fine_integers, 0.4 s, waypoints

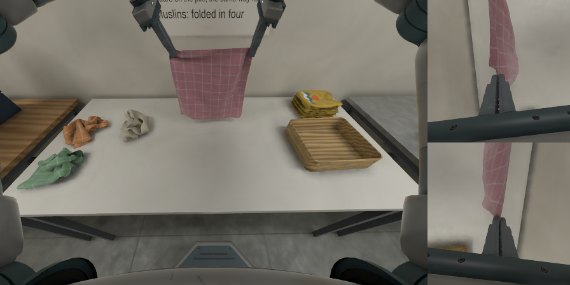R 785 -152 372, 26 13 -96, 97 -2 26, 2. L 785 161 371, 25 -32 -92, -97 -4 -25, 3. Base. Head 0 49. Camera 136 0 575, 66 0 -76, 0 -100 0
78457,-15227,37247,21429,21277,4310,179,78544,16084,37117,21341,-21456,6319,280,0,0,0,-7,8503

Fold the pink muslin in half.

76195,-15184,31565,21404,21244,4347,306,76281,16140,31475,21448,-21498,6319,589,2,-23,-2,-7,8476
